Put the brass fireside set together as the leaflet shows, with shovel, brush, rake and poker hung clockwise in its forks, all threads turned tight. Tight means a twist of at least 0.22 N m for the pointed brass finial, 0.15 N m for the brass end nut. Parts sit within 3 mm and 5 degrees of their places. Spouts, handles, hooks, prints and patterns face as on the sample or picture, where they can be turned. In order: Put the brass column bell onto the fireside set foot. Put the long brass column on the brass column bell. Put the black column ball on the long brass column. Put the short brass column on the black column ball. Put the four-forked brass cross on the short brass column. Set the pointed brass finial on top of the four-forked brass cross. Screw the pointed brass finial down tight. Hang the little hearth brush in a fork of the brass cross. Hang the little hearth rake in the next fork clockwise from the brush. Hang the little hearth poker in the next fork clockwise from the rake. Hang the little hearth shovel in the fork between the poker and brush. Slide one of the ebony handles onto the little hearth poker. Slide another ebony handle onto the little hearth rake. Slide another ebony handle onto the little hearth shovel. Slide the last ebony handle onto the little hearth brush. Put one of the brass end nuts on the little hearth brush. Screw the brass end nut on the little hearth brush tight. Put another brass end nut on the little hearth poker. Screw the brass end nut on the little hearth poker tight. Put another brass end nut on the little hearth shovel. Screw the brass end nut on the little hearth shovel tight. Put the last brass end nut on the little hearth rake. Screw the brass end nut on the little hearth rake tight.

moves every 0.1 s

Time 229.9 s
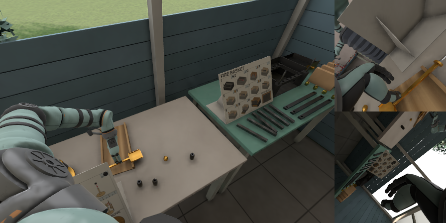C545 R653620265574501567433505574016t513525605i520554605m506553605e599597159 L438670344500600500452500588030t513482605i518439606m504439605e405578321 E532544

L496519502500504499500t500494500i500507500m500505500
L497522502t500494500
L499523502501501500500t500495500m500505500
L500521501t500495499i500504499m500502499
L500517500t500499500i500501500m500502500
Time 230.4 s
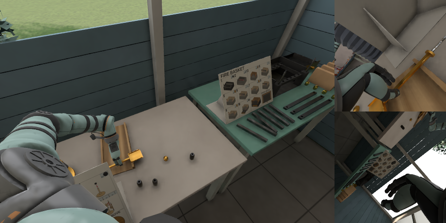C545 R653620265574501567433505574016t513525605i520554605m506553605e599597159 L437680345501600500455500590018t513476605i518446606m504445605e411587321 E532544

L499510499t500499500
Li500499500
L500502500
Lt500498500i500504500m500503500
Lt500495500i500505500m500505500
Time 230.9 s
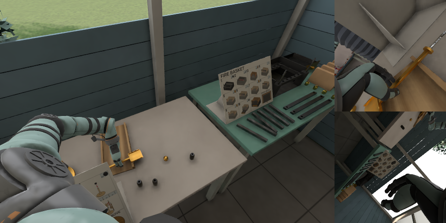C545 R653620265574501567433505574016t513525605i520554605m506553605e599597159 L437684345500600500455500590015t513474604i518447605m504447605e412589321 E532544

Li500506500m500505500
Lt500495500i500506500m500505500
Lt500496500i500506500m500505500
Lt499500500i500501500
Lt500493497i500506497m500502498
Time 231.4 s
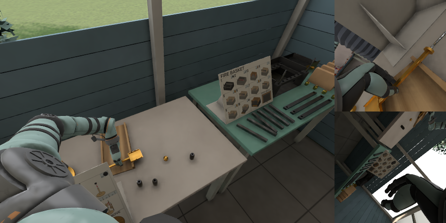C545 R653620265574501567433505574016t513525605i520554605m506553605e599597159 L437684345500600500455500590005t513471605i518453606m504453606e412589321 E532544

Lt501485494i499509495m500503497
Lt502479492i499512495m500505497
Lt502481492i499512495
hold
hold
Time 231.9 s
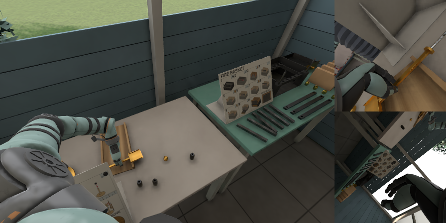C545 R653620265574501567433505574016t513525605i520554605m506553605e599597159 L437684345500600500455500590003t513469604i518454605m503453605e412589321 E532544

L499488500t502483493
L499474500
L496466499499497500500
L493462499498493500500
L493464501496489499500
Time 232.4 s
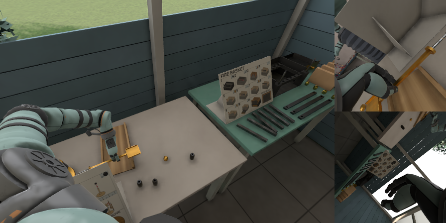C545 R653620265574501567433505574016t513525605i520554605m506553605e599597159 L436670345500600500451500587003t513469604i519454605m503452605e404577321 E532544

L494469502495485498500
L494472504495483498500
L494472505494483498500
L495472506493483499500
L495472506493483499500
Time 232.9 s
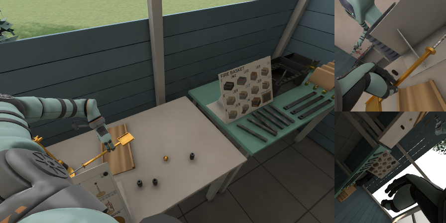C545 R653620265574501567433505574016t513525605i520554605m506553605e599597159 L433653347504599490427510568003t513469604i519454605m503452605e398567318 E532544

L495472507493483498500
L495472508493484498500t503483493i498513494m501507496
L494472509492484498500
L494471510492484498500
L495472510492484498500
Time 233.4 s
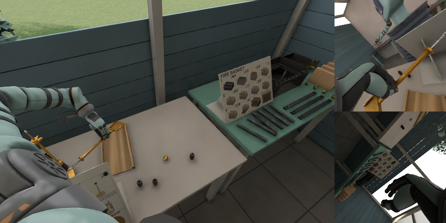C545 R653620265574501567433505574016t513525605i520554605m506553605e599597159 L430637352512597478410520540003t513469604i517454605m504453605e395559316 E532544

L495472511491484498500
L495472511490485498500
L495472512490485498500
L495472512490486498500m500505498
L495473513490486497500
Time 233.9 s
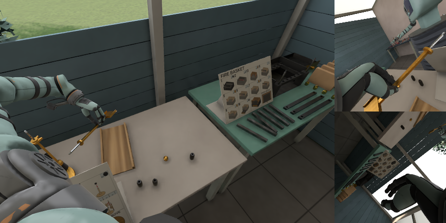C545 R653620265574501567433505574016t513525605i520554605m506553605e599597159 L428621358523591466404528508003t513469604i517454605m504453605e394553315 E532544

L496473513489486497500
L496473514489486497500
L496474514489487496500
L496474515488487496500
L496474515488487496500
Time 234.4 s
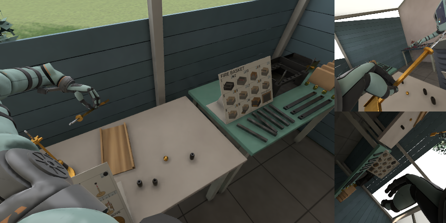C545 R653620265574501567433505574016t513525605i520554605m506553605e599597159 L426607365538582456407532480003t513469604i517454605m504453605e395552317 E532544

L496475515488488496500
L496475515487488495500
L497477515487489495500
L497481513490491496500
L498485510492493497500
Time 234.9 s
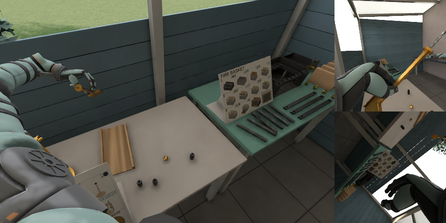C545 R653620265574501567433505574016t513525605i520554605m506553605e599597159 L424592374555566449418530451003t513469604i517454605m504453605e398554320 E532544

L499492506496496498500
hold
L500500499
L500500499500500500500
hold
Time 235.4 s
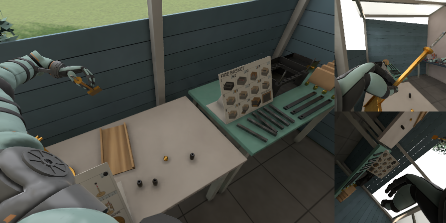C545 R653620265574501567433505574016t513525605i520554605m506553605e599597159 L424590376558563448421530447003t513469604i517454605m504453605e399555321 E532544

B496502500
B488506500
B480511500
B472516500
B465520500
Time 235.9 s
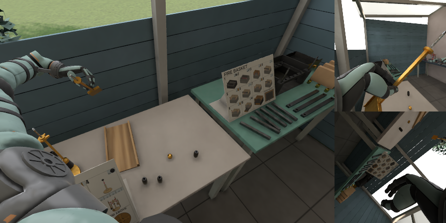C545 R652620265574501567433505574016t513525605i520554605m506553605e596597157 L424589375558563448421529447003t513469604i517454605m504453605e395555319 E532544

B459523500
B453526500
B448529501
B445531501
B442532500
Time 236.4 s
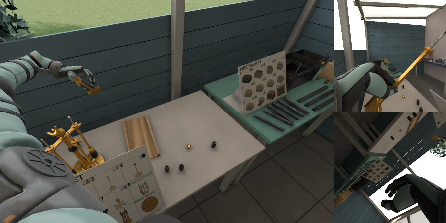C545 R653620265574501567433505574016t513525605i520554605m506553605e599597159 L424589376558563448421530447003t513469604i517454605m504453605e398555321 E532544

B440533500
B440534500
B441533500
L500501500 B443531500
B446530501
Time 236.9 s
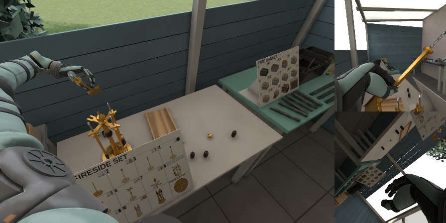C545 R653619265574501567433505574016t513525605i520554605m506553605e600597159 L424590376558563448421530447003t513469604i517454605m504453605e399555321 E532544

B451528501
B456525500
B462521500
B469517500
B477513500
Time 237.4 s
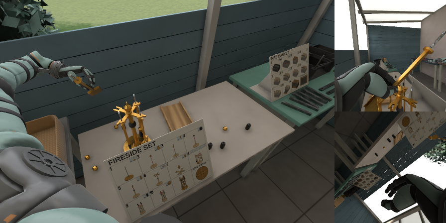C545 R653619266574501567433505574016t513525605i520554605m506553605e600597160 L425590376558563448421530447003t513469604i517454605m504453605e400555321 E532544

B484509500
B492504500
hold
hold
hold
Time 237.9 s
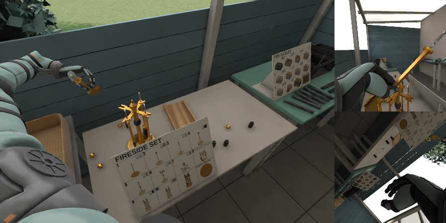C545 R653620265574501567433505574016t513525605i520554605m506553605e599597159 L424590376558563448421530447003t513469604i517454605m504453605e399555320 E532544

hold
hold
R499501499 L499501499
R500506500e500505500 L501505500e500504500
R501513500e500512500 L501512500e500510500
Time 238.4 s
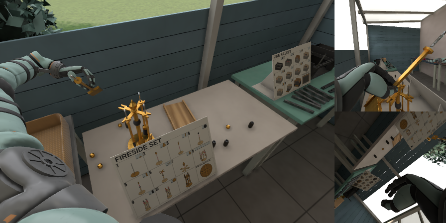C545 R653620265574501567433505574016t513525605i520554605m506553605e599597159 L424590376558563448421530447003t513469604i517454605m504453605e399555321 E532544

R501520499e500518500 L501518500e499516500
R500524499e499522500 L500522500e499519501
R500527500500500500500e498525502 L499526500e500522502
R501526500e498524502 L500526500e500521502
R501521499e499520500 L500521500e499517501
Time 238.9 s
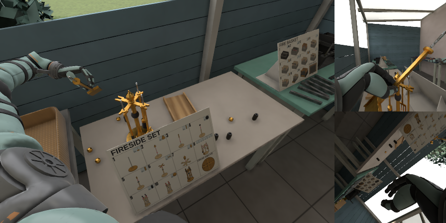C546 R651621262574501567433506574016t513525605i520554605m506553605e596598157 L422591372558563448421530447003t513469604i517454605m504453605e397555318 E532544

R500520499e500519499 L500519499500500500500e499515500
R500522499e500521500 L500521499t502483493i500512495m499506497e499517501
R500523499e499522500 L500521499e500517501
R500522500e499520500 L500520500e500515501
R500520500e500519500 L500519500e500514502
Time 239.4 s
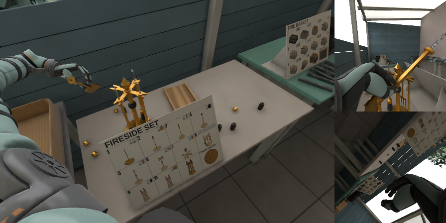C548 R648620258574501568433505574016t513525605i520554605m506553605e593597153 L419590368558563448421529446003t512469604i518454605m503453605e394551314 E532544

R500520499500500500500e499520500 L500519499499500500500e500515501
R500520499e499520500 L500519499e500514501
R500519499e499519500 L500518499e501512502
R500518499e499519500 L500518499e501511502
R500514499e500517499 L499514498501500500500e501509501
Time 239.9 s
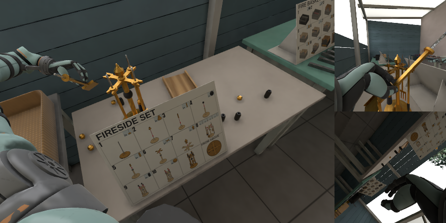C551 R644618253574502568432506573016t513525605i520554605m506553605e589595148 L416588362558562448421529446003t512469604i518454605m503453605e391547309 E532544

R500509499e501513498 L499508498e501504501
R500503499
hold
hold
hold
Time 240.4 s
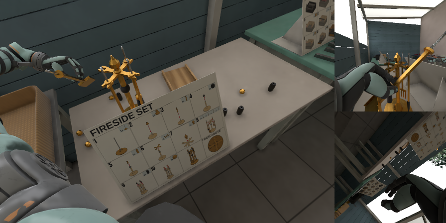C552 R643614251573501568432506573016t513525605i520554605m506553605e588593145 L414584360558563449421529446003t512469604i518454605m503453605e389542307 E532544

hold
L501503504496497498500
L501506508491493496500
L501508511489491495500
L502509511487490494500
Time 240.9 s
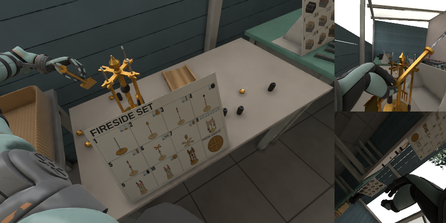C552 R643615251573501568432506573016t513525605i520554605m506553605e588593145 L414586363566554447427527437003t512469604i518454605m503453605e390548308 E532544

R500501499 L503510511486489494500
L504511512487489494500
L505513512487490494500
L505515511486490493500
L506516510486490493500
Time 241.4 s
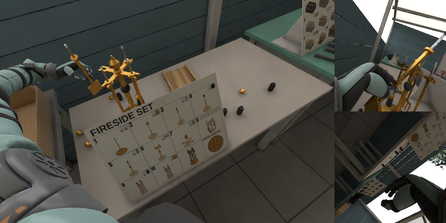C552 R643614251573501568432506573016t513525605i520554605m506553605e588593145 L417591370581531450444515418003t512469604i518454605m503453605e392558310 E532544

L507518509487491493500
L510522507487492492500
L512525505487493491500
L512524501489494491500
L512522497492496492500
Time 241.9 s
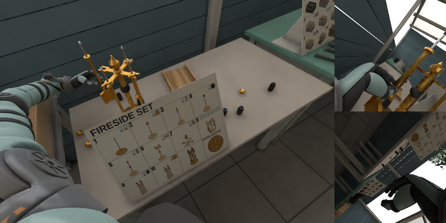C552 R643614251573501568432506573016t513525605i520554605m506553605e588593145 L423602373590506458458501409003t512469604i518454605m503453605e394569310 E532544

L510515495496498495500
L506507496
L503501498
L501500499
hold
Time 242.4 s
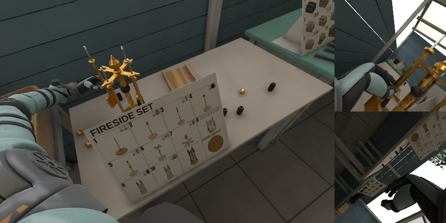C552 R643615251573501568432506573016t513525605i520554605m506553605e588593145 L426606372591501459459499409003t512469604i518454605m503453605e394571309 E532544

hold
hold
hold
L499500498
hold
L500501499
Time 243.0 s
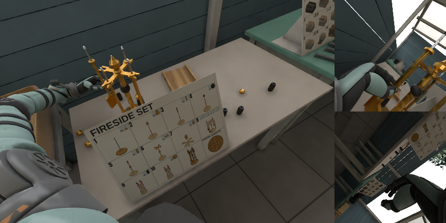C552 R643615251573501568432506573016t513525605i520554605m506553605e588593145 L426606372591501459459499409003t512469604i518454605m503453605e394571309 E532544

hold
hold
L508504495500498500500
L516507491499496499500
L516506491499496499500
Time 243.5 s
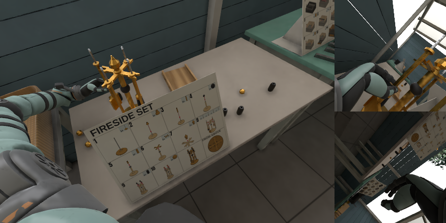C552 R643615251573501568432506573016t513525605i520554605m506553605e588593145 L431608370593500463463499407003t512469604i518454605m503453605e391569307 E532544

L514505493
L513505494
L512505495
L509505496
L505505497
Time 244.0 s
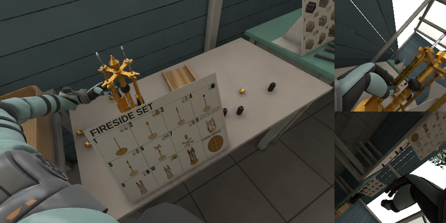C552 R643615251573501568432506573016t513525605i520554605m506553605e588593145 L437610367593500463463499407003t512469604i518454605m503453605e389568305 E532544

L502504498
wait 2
Lt502487495i499509496m501504498
Lt501495499i500503499m500501499
Lt500501500i500499500m500499500
Lt500501500i500499500
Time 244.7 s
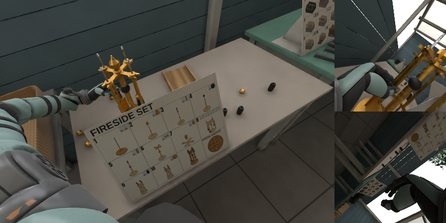C552 R643615251573501568432506573016t513525605i520554605m506553605e588593145 L437611367593500463463499407005t512470604i518453606m503452605e390569305 E532544

Lt500502500i500498500m500498500
Lt500502500i500498500m500498500
Lt500504500i500495500m500495500
hold
hold
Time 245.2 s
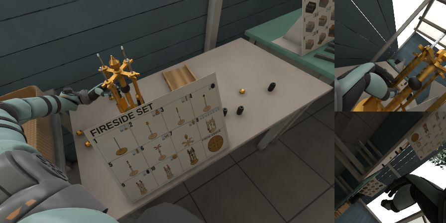C552 R643615251573501568432506573016t513525605i520554605m506553605e588593145 L437611367593500463463499407012t512473604i518449605m503448605e390568305 E532544

Lm501499500
Li500499500
hold
hold
L488501504t501505500i500495500m500494500
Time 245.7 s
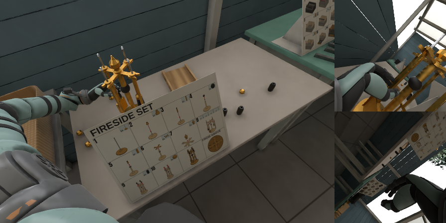C552 R643615251573501568432506573016t513525605i520554605m506553605e588593145 L437611367593500463463499407016t512475604i518446606m504447605e390568305 E532544

L478501508501501502500t501511500i500489500m500489500
L481500508505501507500t500514500i500486500m500486500
L488499507509502512500
L492498507510503514500t500506500
L493499508511503515500
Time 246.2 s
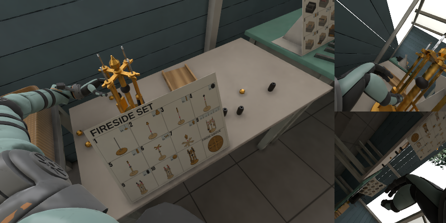C552 R643615251573501568432506573016t513525605i520554605m506553605e588593145 L429611371591515462461503408043t512488604i518433606m504432605e392568308 E532544

L494499509511503515500
L495500509511503515500
L496500510511503515500
L497501511511503515500
L498502510511504515500
